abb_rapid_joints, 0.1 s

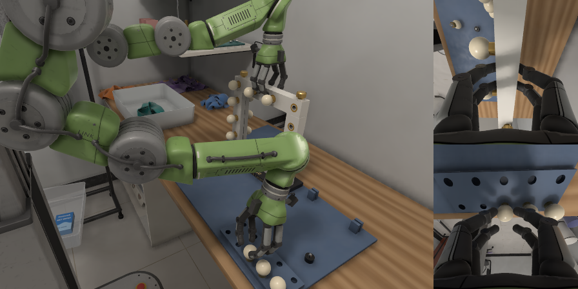R joints 18 -29 75 42 127 131 -156, 356 -312 854, -29 0 -96, 0 -100 0, 25, tips 18 -21 147, 18 21 146, -18 21 147, -18 -21 147. L joints -19 45 40 27 124 142 -34, 638 5 1105, 3 0 -100, 100 4 3, 26, tips 18 23 144, 18 -20 144, -18 -20 144, -18 23 145. Torso joints 791. Base. Camera 40 -646 1391, 46 74 -50, 86 -52 2
T_ROB_R: MoveAbsJ [18.0,-29.1,75.3,41.9,126.9,131.3,-156.3], vmax, fine, tool0;
T_ROB_R: g_MoveTo 25.5;
T_ROB_R: Set_thumb [18.3,-20.7,147.0];
T_ROB_R: Set_index [18.4,20.8,146.5];
T_ROB_R: Set_middle [-18.4,20.7,147.0];
T_ROB_R: Set_ring [-18.4,-20.7,146.8];
T_ROB_L: MoveAbsJ [-19.1,44.7,40.1,26.6,123.8,142.4,-34.2], vmax, fine, tool0;
T_ROB_L: g_MoveTo 26.4;
T_ROB_L: Set_thumb [18.2,22.8,144.2];
T_ROB_L: Set_index [18.4,-19.6,143.7];
T_ROB_L: Set_middle [-18.4,-19.6,143.8];
T_ROB_L: Set_ring [-18.4,22.8,144.5];
Set_torso [790.7];
Set_base [0.0,0.0,0.0];

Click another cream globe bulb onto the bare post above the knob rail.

T_ROB_R: MoveAbsJ [17.8,-27.3,71.8,42.1,128.5,128.3,-154.0], vmax, fine, tool0;
T_ROB_R: g_MoveTo 25.7;
T_ROB_R: Set_thumb [18.2,-21.5,147.0];
T_ROB_R: Set_middle [-18.4,21.0,147.0];
T_ROB_R: Set_ring [-18.4,-20.9,146.9];
T_ROB_L: MoveAbsJ [-19.0,45.6,37.3,26.4,125.0,140.9,-33.3], vmax, fine, tool0;
T_ROB_L: g_MoveTo 11.8;
T_ROB_L: Set_thumb [17.9,-16.7,121.7];
T_ROB_L: Set_index [18.4,29.8,108.2];
T_ROB_L: Set_middle [-18.4,29.8,108.1];
T_ROB_L: Set_ring [-18.4,-29.3,108.0];
Set_base [0.1,0.1,0.0];
